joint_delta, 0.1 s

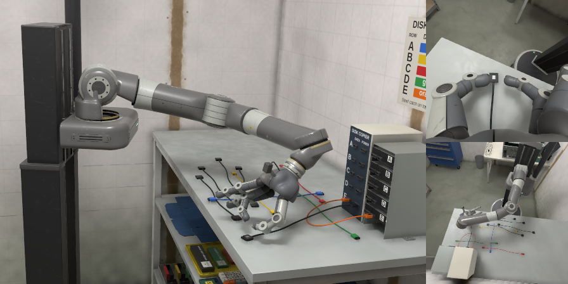R joints -12 101 -94 66 21 115 137, 535 -347 43, -60 -32 -73, -59 80 13, 26, tips 0 -26 158, 30 125 157, 0 24 160, -30 125 157. Torso joints 773. Base. Camera 432 -1663 613, 0 97 -26, 100 2 5

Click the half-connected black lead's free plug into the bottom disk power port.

R501501500497501500502501t500499499i500500500m500500500r500501500
